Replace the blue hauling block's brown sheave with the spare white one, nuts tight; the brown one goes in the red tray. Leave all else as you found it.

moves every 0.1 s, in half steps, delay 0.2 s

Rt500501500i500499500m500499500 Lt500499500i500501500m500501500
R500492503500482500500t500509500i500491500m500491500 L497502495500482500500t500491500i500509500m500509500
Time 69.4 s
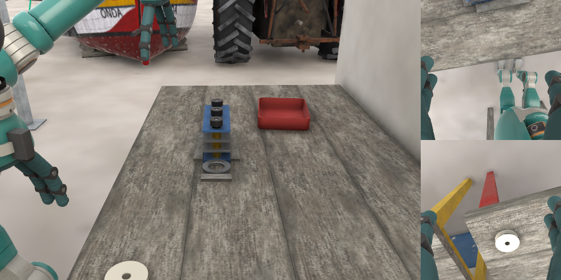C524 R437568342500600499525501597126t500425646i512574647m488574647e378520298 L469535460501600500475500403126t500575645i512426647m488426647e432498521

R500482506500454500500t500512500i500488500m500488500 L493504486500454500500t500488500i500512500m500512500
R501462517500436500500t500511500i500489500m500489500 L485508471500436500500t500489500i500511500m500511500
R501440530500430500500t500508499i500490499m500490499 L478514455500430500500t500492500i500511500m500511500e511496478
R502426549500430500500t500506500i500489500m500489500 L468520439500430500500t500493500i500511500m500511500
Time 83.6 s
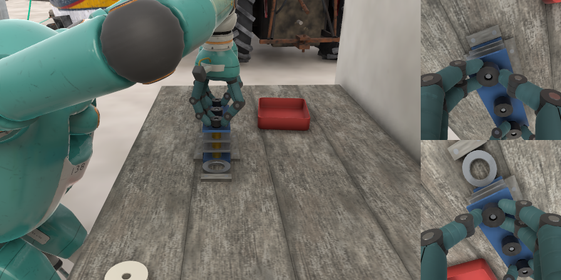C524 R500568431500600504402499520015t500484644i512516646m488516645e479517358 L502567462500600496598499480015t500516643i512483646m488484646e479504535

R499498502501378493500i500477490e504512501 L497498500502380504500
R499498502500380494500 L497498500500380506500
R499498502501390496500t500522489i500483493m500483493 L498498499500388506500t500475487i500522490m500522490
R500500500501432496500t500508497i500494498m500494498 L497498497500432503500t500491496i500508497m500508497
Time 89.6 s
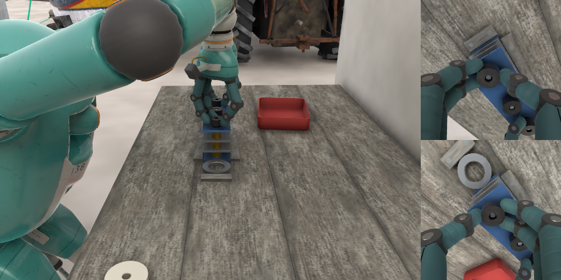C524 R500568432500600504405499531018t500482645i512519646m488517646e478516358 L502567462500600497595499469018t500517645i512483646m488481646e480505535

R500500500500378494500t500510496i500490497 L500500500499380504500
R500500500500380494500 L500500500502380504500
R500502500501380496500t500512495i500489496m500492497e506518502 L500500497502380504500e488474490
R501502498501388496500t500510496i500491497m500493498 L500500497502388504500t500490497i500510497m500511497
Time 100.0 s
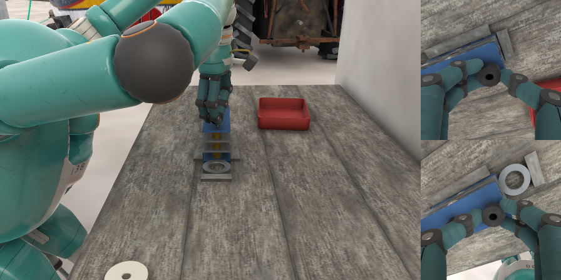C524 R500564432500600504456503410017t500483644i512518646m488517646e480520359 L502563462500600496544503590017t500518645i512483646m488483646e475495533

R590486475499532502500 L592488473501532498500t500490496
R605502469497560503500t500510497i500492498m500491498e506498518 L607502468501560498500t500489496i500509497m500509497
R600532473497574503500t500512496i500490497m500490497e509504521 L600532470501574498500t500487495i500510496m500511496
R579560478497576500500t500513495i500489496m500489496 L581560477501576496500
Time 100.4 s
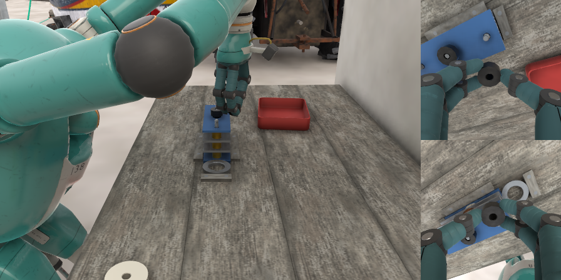C524 R514560427500600503442502418018t500483644i512518646m488517646e481520362 L517559458500600497557503582017t500518645i512483646m488483646e481500523

R547586488497576500500 L546584487501576496500
R518596497497576500500 L517596496501576496500
R503584500497576500500 L503584500500576497500e516540503
R500562500497572500500 L498562499500572497500
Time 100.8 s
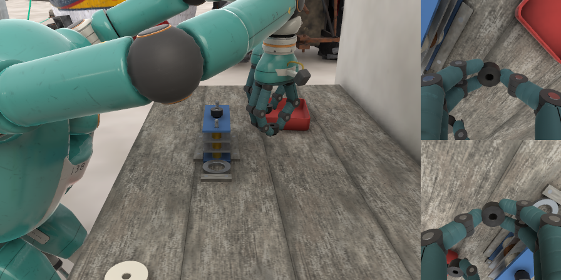C524 R529577423499600501405500468017t500483645i512517646m488517646e484526364 L531575454499600499595501532017t500517645i512484646m488483646e489512516

R498542499498546499500 L498540499500546497500
R499526502t500510496i500492498m500492497 L498528499t500490496i500508497m500508497
R499512502t500503499i500497499m500497499 L500512500t500497499i500503499m500503499
Rt500499500i500501500m500501500 Lt500501500i500499500m500499500
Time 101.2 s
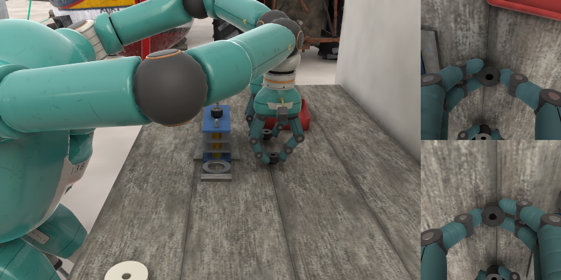C524 R529586423500600500400500502017t500483645i512517646m488517646e484531363 L531585454500600500600500498017t500517645i512484646m488483646e490517516

Rt500498500i500502500m500502500 Lt500502500i500498500m500498500
Rt500497500i500503500m500503500 Lt500503500i500497500m500497500
Rt500496500i500504500m500504500 Lt500504500i500496500m500496500
Rt500493500i500507500m500507500 Lt500507500i500492500m500492500
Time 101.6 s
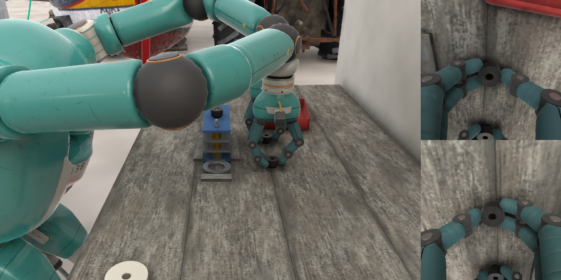C524 R528587423500600500400500502021t500481645i512519646m488519646e484531363 L531586454500600500600500499021t500520645i512482646m488481646e490517516

Ri500505500 Li500494500m500494500
hold
R500498500 L500498500
R500488500 L500488500
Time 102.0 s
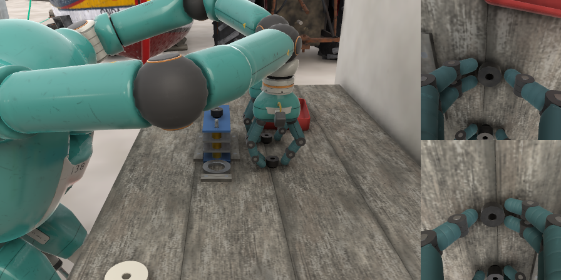C524 R528587423500600500400500502034t500474645i512525646m488525646e484531363 L531586454500600500600500499034t500526645i512475646m488475646e490517516

R500474500 L499470502
R500448500 L492444509
R499426502500508500500 L480426520
R488408508499548502500e491444513 L455432546
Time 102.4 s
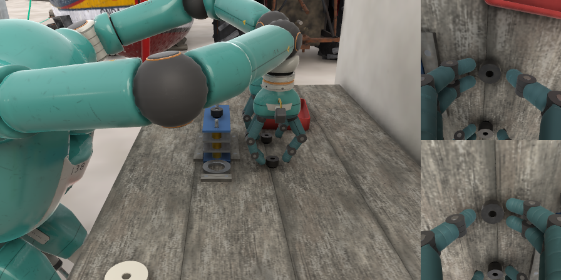C524 R529581423500600500400500502035t500473645i512526646m488526646e484529363 L530580455500600500600500499036t500527645i512474646m488474646e489514517

R476406519499592502500e486430517 L431452568502500501500t500505500i500495500m500495500
R456432536499606502500e484440513 L424464577t500513500i500486500m500487500
R438464547500604500500e488454514 L427468572t500518500i500482500m500482500
R429486552499602502500e491464516 L435472563
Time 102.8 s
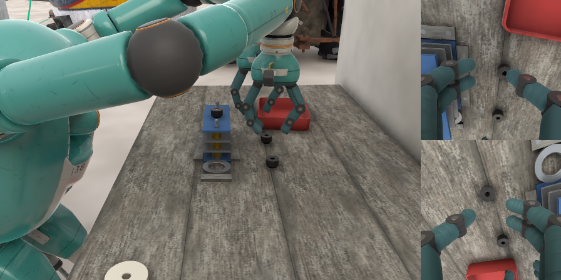C524 R525564426500600500411500545035t500473645i512526646m488526646e482516366 L520569465501600500600499499041t500530645i512472646m488472646e482507533

R426494555500602503500e493470518 L442476558t500508500i500492500
R428500556502602501500e495472522 L450480552
R436500550500608500500e492470522 L462486538
R446500541500612503500e491468526 L476490522
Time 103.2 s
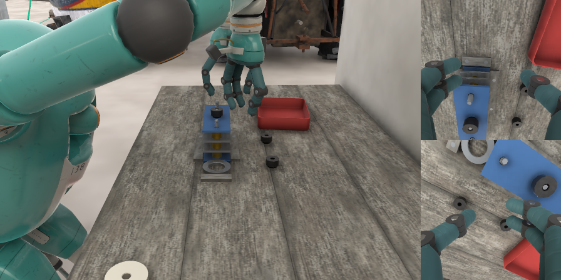C524 R510562438500600500465500594035t500473645i512526646m488526646e480509370 L506563479501600500600499499072t500545645i512456646m488456646e472504548

R464506527500618503500e490472521 L489496509
R480512517502608501500e491478513
R493518508502566501500
R499520502500524500500
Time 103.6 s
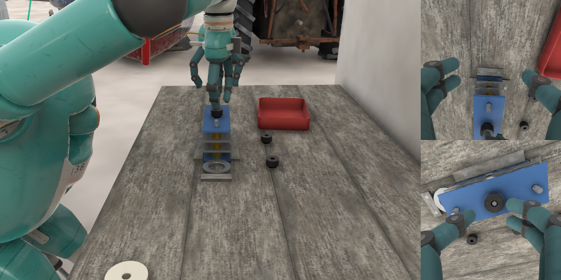C524 R500562446500600500546500589035t500473645i512526646m488526646e478503374 L502561483500600500600500499073t500546645i512456646m488455646e470504551

R500522500
R500520500
hold
hold
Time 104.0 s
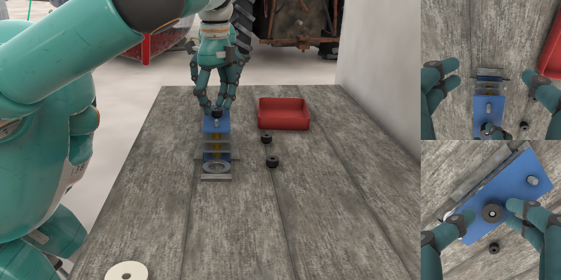C524 R499567446500600500562500578035t500473645i512526646m488526646e478504374 L502561483500600500600500499073t500546645i512456646m488455646e470504551

R500500500
R501500498t500508500i500491500m500492500
R501500496500498500500t500511500i500489500m500489500
Rt500511500i500489500m500489500
R498500499500498500500t500502499i500498499m500498499
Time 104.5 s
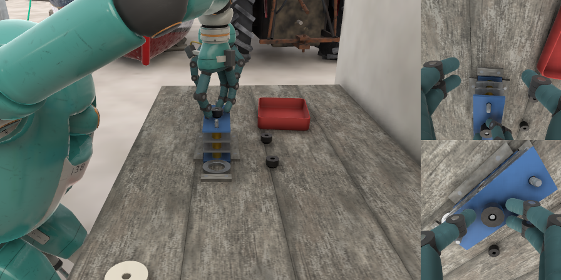C524 R499568446500600500562500579024t500479645i512520647m488520646e478504374 L502561483500600500600500499073t500546645i512456646m488455646e470504551

Rt500515493i500487494m500489495
R500502500500494500500t500528483i500476488m500478489
R501500498500480500500t500533479i500471485m500473487
R501498498500462500500t500530482i500473487m500477489
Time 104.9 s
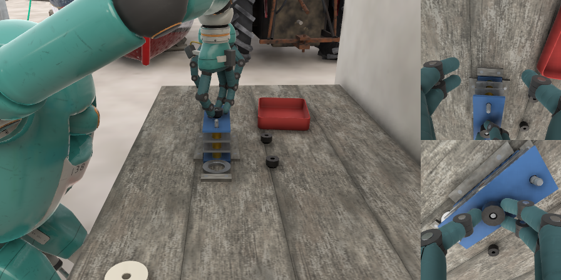C524 R499568446500600500561500580018t500483644i512519646m488517645e479505374 L502561483500600500600500499073t500546645i512456646m488455646e470504551

R501498498500434500500t500526487i500476490m500479492e505512497
R501498498500408500500t500522489i500478491m500482493
R501498498500396500500e510520501
R501498498500392500500
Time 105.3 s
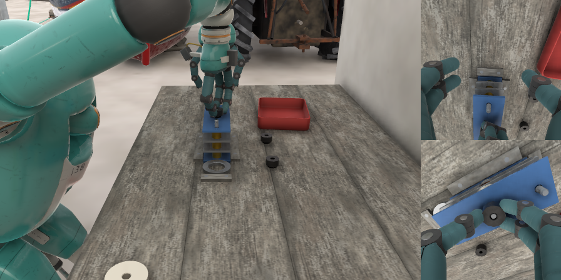C524 R500568445500600500527500596016t500484643i512518646m488516645e480508373 L502561483500600500600500499073t500546645i512456646m488455646e470504551

R500500500500392500500t500526487i500475490m500478491e508520499
R500500500500392500500t500529484i500472488m500476489
R500500500498392499500t500532481i500470486m500473487e507518501
R500500500500392497500t500532480
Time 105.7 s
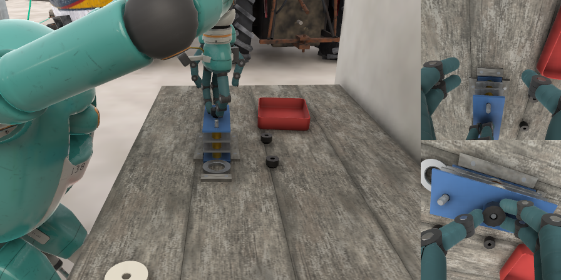C524 R500568446500600500450499587016t500484643i512518646m488516645e482512373 L502561483500600500600500499073t500546645i512456646m488455646e470504551

R500500500500392500500e506516500
R500500500500392500500
R498500499500392500500
R498500499500392497500e506516502
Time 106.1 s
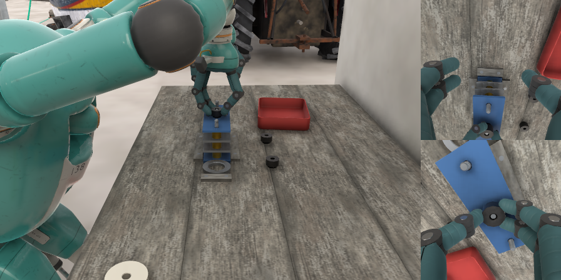C524 R500568446500600500401500515015t500484643i512517646m488516645e484516373 L502561483500600500600500499073t500546645i512456646m488455646e470504551

R498500499500392497500
R498500499500392500500e504514501 L500500500
R498500499500392500500 L500500500
R497500497501400498500t500526486i500478490m500480491
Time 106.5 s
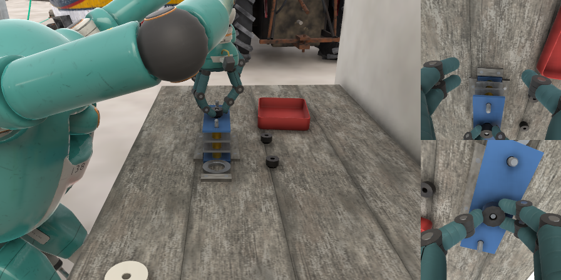C524 R500568447500600500420500439015t500484643i512517646m488516645e485520374 L502561483500600500600500499073t500546645i512456646m488455646e470504551

R498500496501440498500t500509497i500492498m500493498
R500500497498490499500t500499500i500501500m500501500
R501500496498550499500t500499500i500502500m500502500e495486496
R501502496500596500500t500498499i500504500m500504500
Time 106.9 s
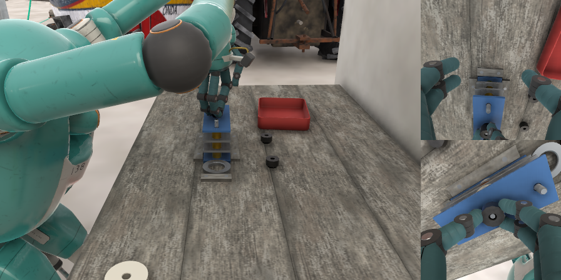C524 R500568447500600500454500411018t500482644i512517646m488516645e486523374 L502561483500600500600500499073t500546645i512456646m488455646e470504551

R501502496499616502500e494482495
R500500497499620502500
R498500499500618500500e493478496
R500500500500618500500
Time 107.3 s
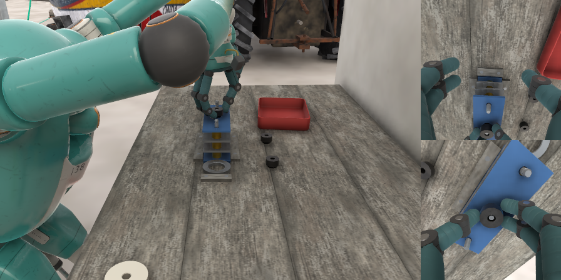C524 R500568446500600500409500459024t500479644i512520646m488520646e484519374 L502561483500600500600500499073t500546645i512456646m488455646e470504551

R500498500500620500500e491476498
R498500499502620501500t500501500
R498500499500618500500e490474499
R500500500499618502500
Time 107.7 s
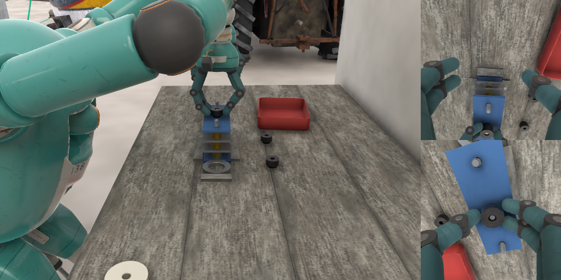C524 R500568446500600500410500544024t500479643i512521646m488521646e483514373 L502561483500600500600500499073t500546645i512456646m488455646e470504551

R500498500499618502500
R500500500502620501500e490476499
R498500499500620500500m500499500
R497500500500618500500t500499501i500501500m500501500
